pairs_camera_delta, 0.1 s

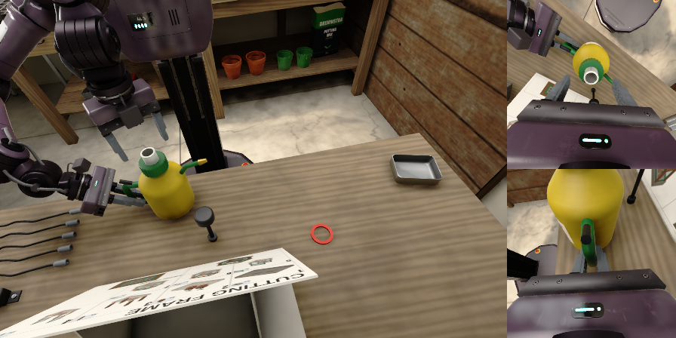R -291 77 682, 82 27 51, 15 75 -64, 16. L -228 -52 548, 7 64 76, 78 -51 36, 80. Base. Camera 1375, -6 -64 -76

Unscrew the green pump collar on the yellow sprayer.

R: position x=+0 y=+0 z=+0 rotation rx=-0.1 ry=+0.1 rz=+0.0 grip=-16 | L: position x=+1 y=+11 z=+14 rotation rx=+0.3 ry=+2.1 rz=+2.4 | base forward=+0 left=+0 turn_left=+0.0
